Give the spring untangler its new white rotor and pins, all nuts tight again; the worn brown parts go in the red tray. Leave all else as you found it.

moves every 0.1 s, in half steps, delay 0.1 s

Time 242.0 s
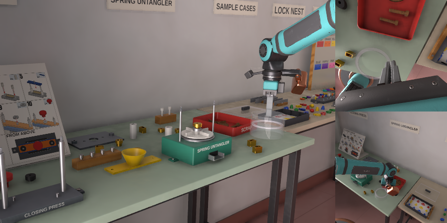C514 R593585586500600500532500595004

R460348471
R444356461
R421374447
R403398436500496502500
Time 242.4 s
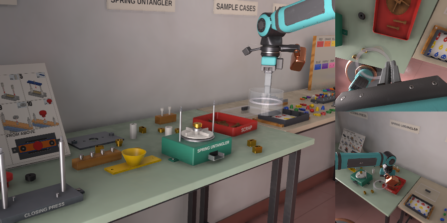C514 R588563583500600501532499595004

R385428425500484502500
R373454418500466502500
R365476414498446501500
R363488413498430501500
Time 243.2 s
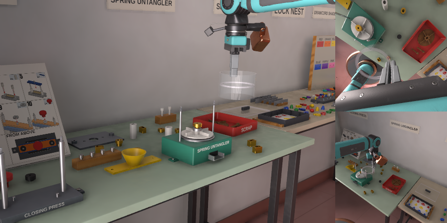C514 R552548561501600500488500599004

R362500411500390502500
R362500411498392501500
R367502414498398500500
R374506418498406500500
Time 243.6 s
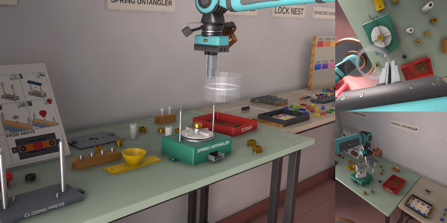C514 R532548548501600501437500578004

R395528434500418502500
R420556448500428502500
R449590466498436501500
R470612480498444501500
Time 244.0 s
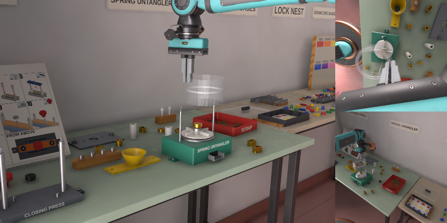C514 R515551537501600501409500542004

R487610488498460500500
R495592495
R500556498
R502530499
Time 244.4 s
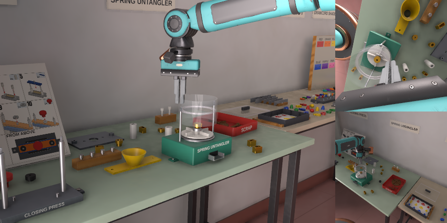C514 R511567535501600500402501519004

hold
hold
hold
hold
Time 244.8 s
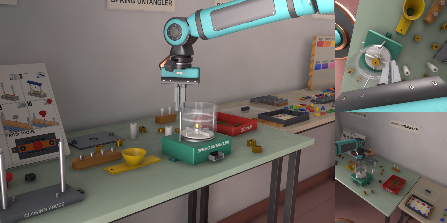C514 R511572535500600500402501518004

hold
hold
R502496500
R504496501
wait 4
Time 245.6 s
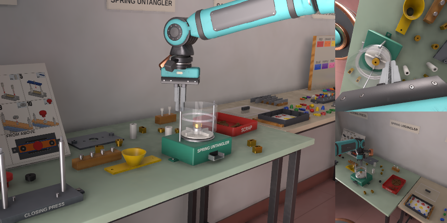C514 R511572535500600500402500518004

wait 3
R502498500
R501502502
R501506502
R501508502
R502510500
R502510500
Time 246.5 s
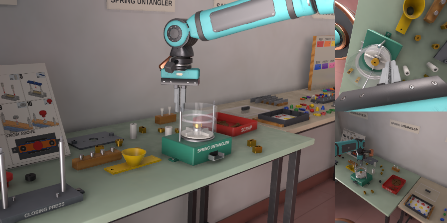C514 R511573535500600500402500518004

R502512499
R502512499
R502512499
R502512499
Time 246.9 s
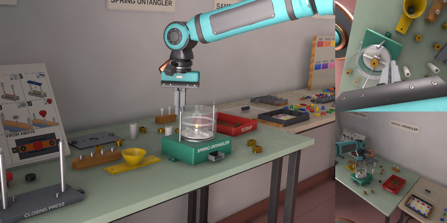C514 R511575536500600500402500518004

R502512500
R502512500
R502510500
hold
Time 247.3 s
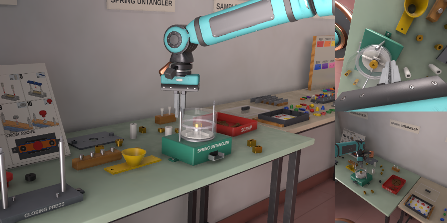C514 R511577536500600500402501518004

hold
hold
hold
R500498498500500500516
hold
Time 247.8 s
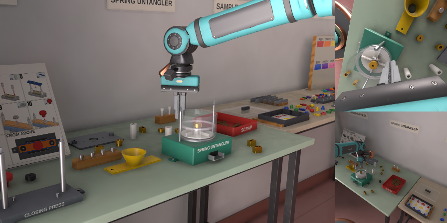C514 R511578536500600500402500518004

hold
hold
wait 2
R502464500
R500436502500496502500
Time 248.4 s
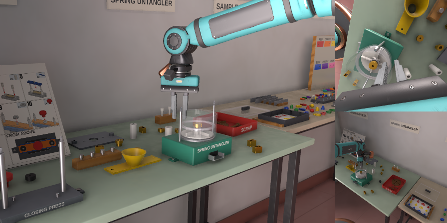C514 R511578535501600500402501518020

R483424510501478502500
R464438520500454500500
R437462535500420500500
R418482547500392500540
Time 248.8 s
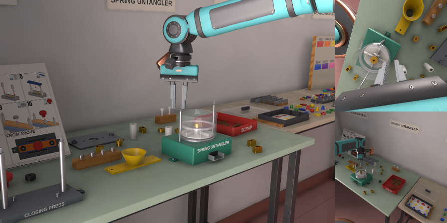C514 R510570536500600500401500513020

R408494551500372500540
R409498549500364500540
R414502546500360500537
R421502544500358502500
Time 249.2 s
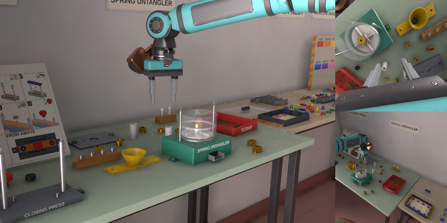C514 R496567544501600500412501453063

R425504543500356502500
R427506541500356502500
R427508541500356500500
R428510539500356500500
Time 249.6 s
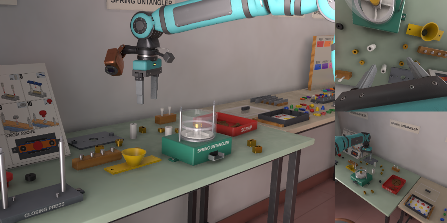C514 R484568550500600500467500406082

R430514540500358500500
R430516540500358500500
R432518540500358500500
R432520540500356500500
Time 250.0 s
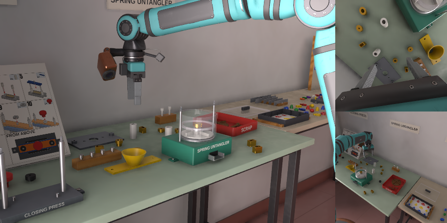C514 R473570556500600500539500408082

R432526538500356500500
R430532538500356500500
R430542538500356500500
R432552538500358500500
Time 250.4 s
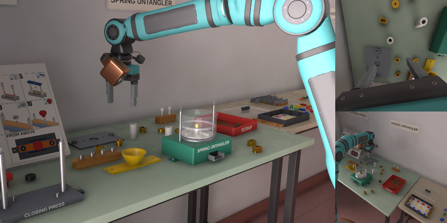C514 R463574562500600501591500459082

R437568535500358500500
R444580533500364500500
R461586523500384500500
R475578516500410500500
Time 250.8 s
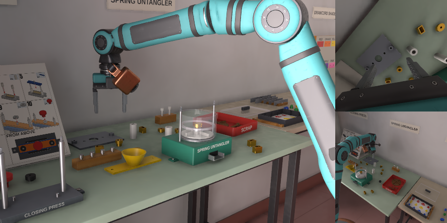C514 R453581567500600500597500522082

R490552508500444500500
hold
hold
hold
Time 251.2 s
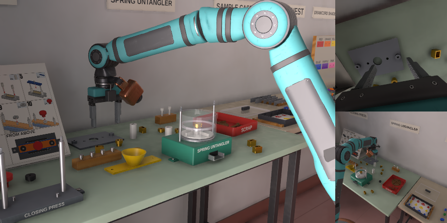C514 R449593570500600500576500565082

hold
hold
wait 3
R502516500
R502538500
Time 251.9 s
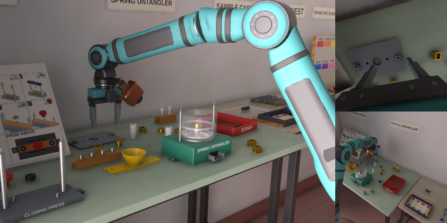C514 R449594570500600500575500566082

R502560500500498500500
R502568500
R502552500
hold
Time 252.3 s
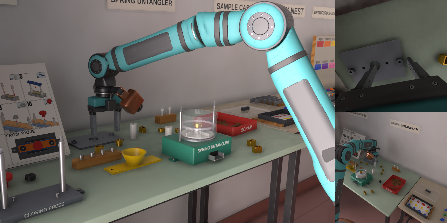C514 R449602570500600500575500566082

hold
hold
hold
R502498500500500500478
hold
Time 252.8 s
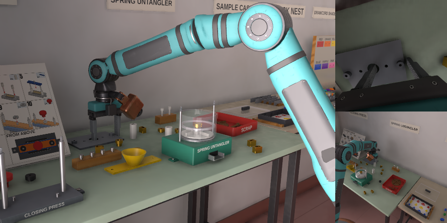C514 R449605570500600500575500566082

hold
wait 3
R502476499500500502490
R502452499
R502416499
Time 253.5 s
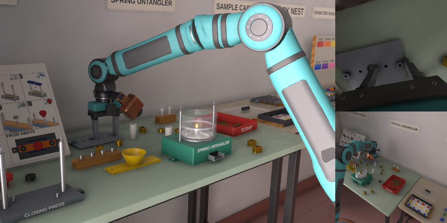C514 R449605570500600500575500567067

R504390499500506500500
R512368495500528500500
R521358489500556500500
R540360473500586500500
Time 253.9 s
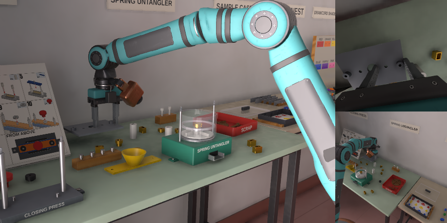C514 R449592570500600500577500564067

R559370462500608502500
R578390448500624502500
R590410440500632502500
R597430436500638502500
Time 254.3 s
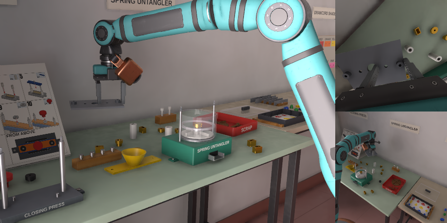C514 R454574566500600501596500528067

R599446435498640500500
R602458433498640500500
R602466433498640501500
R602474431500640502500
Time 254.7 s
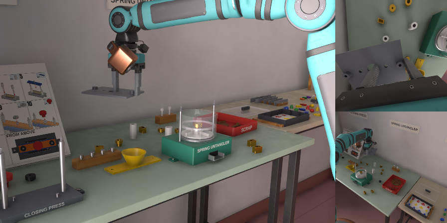C514 R470563555500600500587500451067

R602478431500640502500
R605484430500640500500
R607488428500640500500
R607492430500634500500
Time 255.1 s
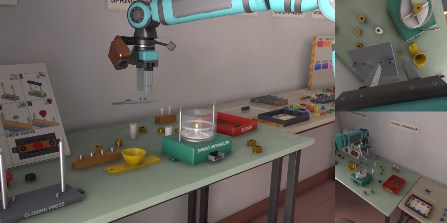C514 R485560545500600500532500405057

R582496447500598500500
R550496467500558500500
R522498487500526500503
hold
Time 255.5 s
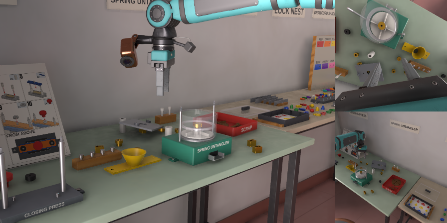C514 R498559536500600500475500403057

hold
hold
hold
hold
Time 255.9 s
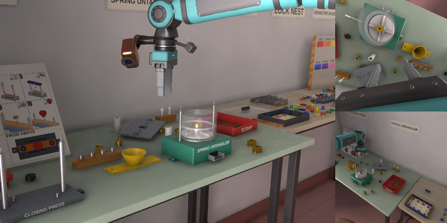C514 R499559536500600500471500404060

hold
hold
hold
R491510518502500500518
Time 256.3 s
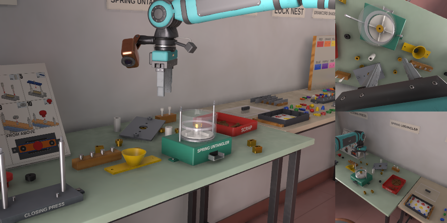C514 R499559536500600500471500404060

R480524538504500499500
R462546569508500500500
R450562590511500499500
R440572606513500499500
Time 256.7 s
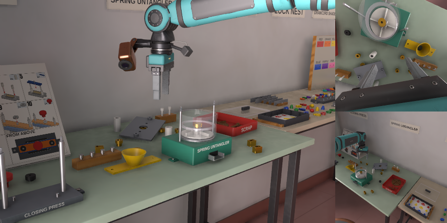C514 R495563542500600502471502404078

R436578612515500500500
R436580614515500500500
R439582610516500500500
R444588599515500500500
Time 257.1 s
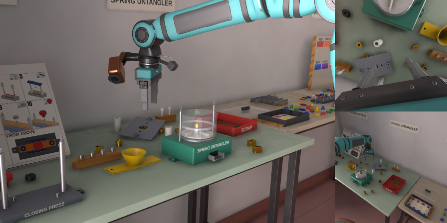C514 R486575558501600509471509405078

R451590585514500502500
R463582565510500501500
R473568547508500500500
R484544529
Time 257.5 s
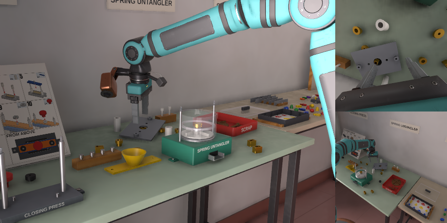C514 R479587570501599515471514405078

R492524514504500501500
hold
hold
hold
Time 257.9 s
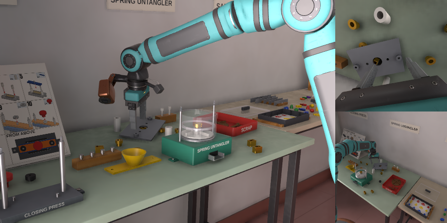C514 R477593574501599517471517406078

hold
R502500499500500500494
R502504500
R502508500
R502512500501500502500
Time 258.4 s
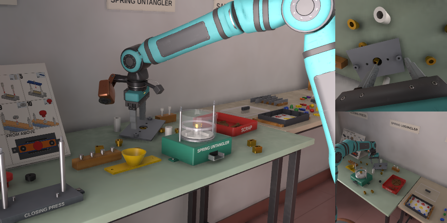C514 R477593574501599517471517406072

R502512500
R502512500
R502512500
R501514502502498500500
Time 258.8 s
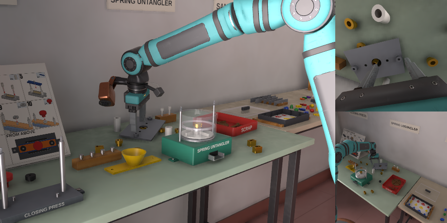C514 R477595574500598518471517406072

R501514502
R501514502
R502514500
R502514500
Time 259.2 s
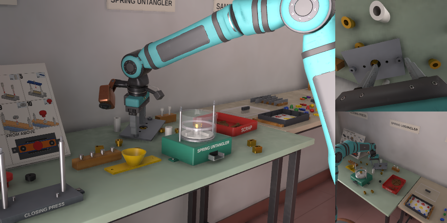C514 R476598574500598519471518406072

R504514501
R503514503
R501514502
R501512502
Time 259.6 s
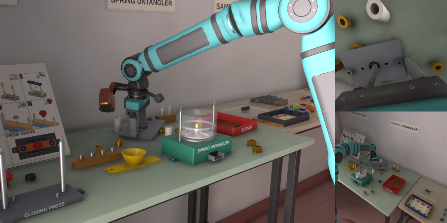C514 R477600574500598519472518406072

R501512502
R501510502
hold
R502504500
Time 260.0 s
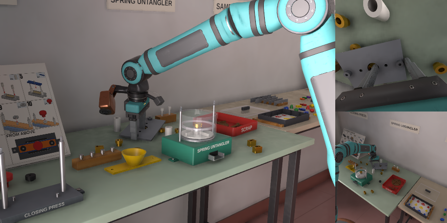C514 R477603575500598519472518406072

hold
R502498500
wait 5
R502496499501500502487
hold
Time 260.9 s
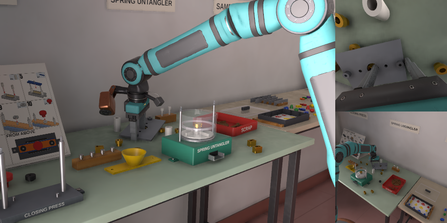C514 R476603575500598518472518406072

hold
R502498500500500500500
R502498500
R502498500500500500490
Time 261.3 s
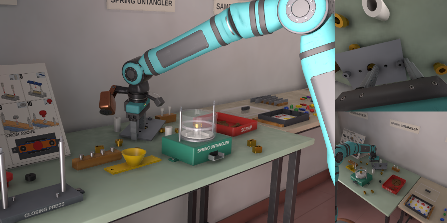C514 R477603575499598519471518406067

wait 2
R502482499
R502464499498500500500
R502438499496500501500
R502414499494502500500
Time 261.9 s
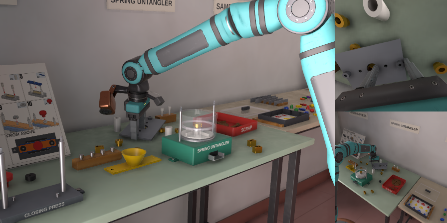C514 R477602575499598518472517406067

R505390495494506500500
R512374487494512500500
R523364473494518500500
R536366456494522500500
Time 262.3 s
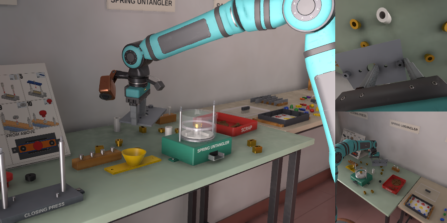C514 R477588574500599515469514406067

R551376437492528500500
R564394421492530500500
R575414408492532500500
R584432398494534500500
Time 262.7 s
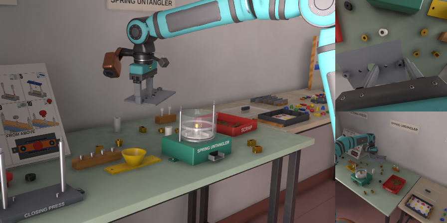C514 R482571568501599512459511409067

R588448391494534500500
R592462385493536502500
R592474383493534502500
R594486384491532502500
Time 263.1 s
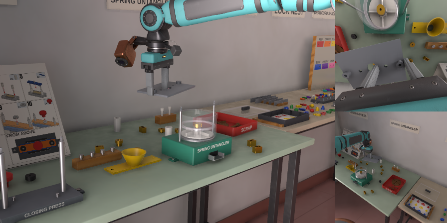C514 R494561553502600508444508418067

R593496386491528502500
R588508391491526502500
R570520411493520502500
R552530435493514502500
